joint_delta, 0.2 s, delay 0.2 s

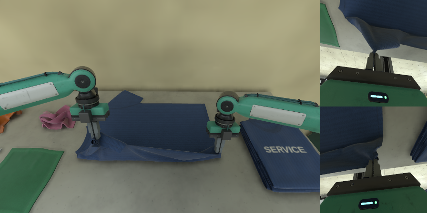R joints 76 54 -93 116 97 -92 62, 419 -242 922, -39 0 -92, 0 -100 0, 3. L joints 82 54 -84 118 106 -101 66, 423 235 1021, -39 0 -92, 0 -100 1, 3. Torso joints 677. Base. Head 0 46. Camera 136 0 1470, 70 0 -72, 0 -100 0

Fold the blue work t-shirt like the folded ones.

R490523499552491507529499 L494519503550504510530498 B528500500
